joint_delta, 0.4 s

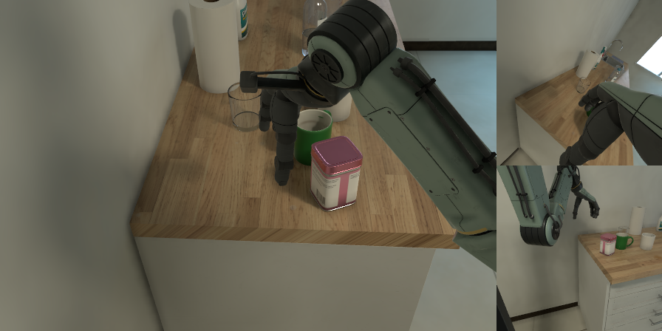R joints -61 8 123 -22 -98 44, 368 412 1134, -4 18 -98, 98 20 0, 104, tips 19 -5 149, 27 118 150, 5 118 150, -16 119 145. Torso joints 845. Camera -190 380 1589, 74 10 -66, 9 -99 -5

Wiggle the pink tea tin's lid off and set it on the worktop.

R679444524666603358501t500499500i500501501m500500500r500500500
